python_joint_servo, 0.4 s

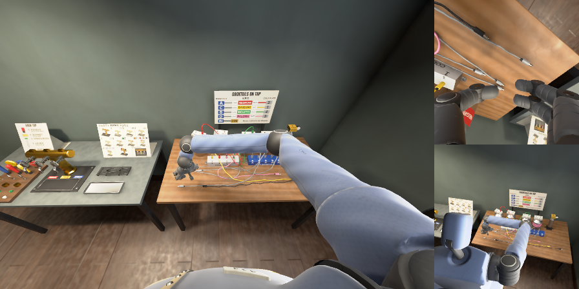R joints 66 13 -92 95 -70 -43 48, 724 154 145, 36 12 -92, -42 91 -4, 27, tips 0 -26 158, 15 24 160, -15 24 160. Torso joints 931. Base. Camera 140 -10 971, 71 -5 -70, -8 -100 0
arm.servo_j([1.154, 0.221, -1.613, 1.659, -1.227, -0.759, 0.844])
arm.gripper.move(0.027)
arm.move_thumb(0.000, -0.026, 0.158)
arm.move_index(0.015, 0.024, 0.160)
arm.move_middle(-0.015, 0.024, 0.160)
torso.move(0.931)
base.move(0.000, 0.000, 0.000)

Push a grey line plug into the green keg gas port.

arm.servo_j([1.199, 0.120, -1.676, 1.516, -1.268, -0.560, 0.401])
arm.move_index(0.015, 0.025, 0.160)
